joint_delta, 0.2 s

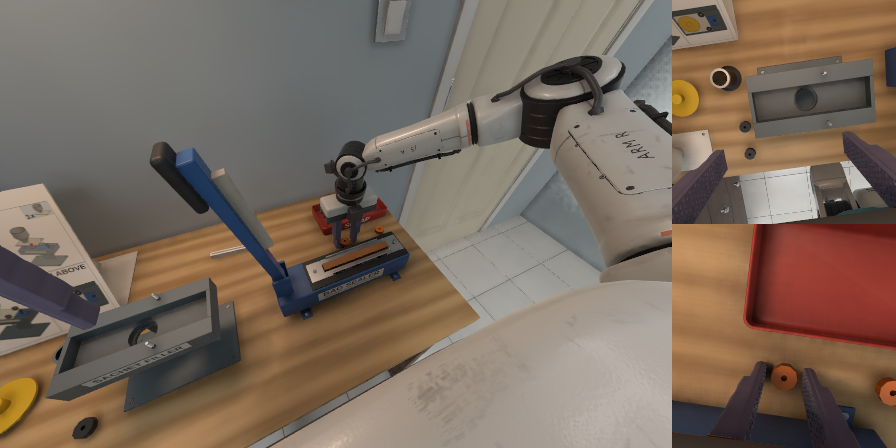R joints 101 37 -124 93 -82 60 51, 498 -218 19, 3 2 -100, -1 -100 -2, 40. L joints 117 61 -88 122 115 -104 65, 340 250 272, 0 0 -100, 0 -100 0, 128. Torso joints 329. Base. Head -24 47. Camera 143 -32 517, 62 -28 -73, -41 -91 0

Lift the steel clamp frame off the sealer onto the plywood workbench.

R526510513512515528481522 B500500500 E499499
